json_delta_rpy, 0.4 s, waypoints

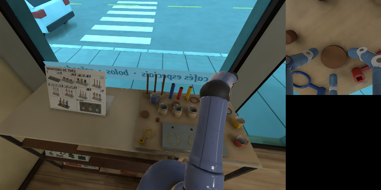R 597 -242 41, 0 -1 -100, 91 41 0, 65, tips 0 -41 146, 35 20 146, -35 20 146. Base. Camera 20 161 698, 69 9 -71, 12 -99 0

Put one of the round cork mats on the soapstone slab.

{"arm": {"position": {"x": 1.3, "y": -0.4, "z": -23.0}, "rotation": {"roll": 0.1, "pitch": -0.5, "yaw": 0.0}, "grip": 0.45, "thumb": {"thumb_x": 0.0, "thumb_y": 1.4, "thumb_z": 0.0}, "index": {"index_x": -0.1, "index_y": 0.7, "index_z": 0.1}, "middle": {"middle_x": 0.0, "middle_y": 0.7, "middle_z": 0.4}}, "base": {"forward": 0.2, "left": 0.2, "turn_left": 0.0}}
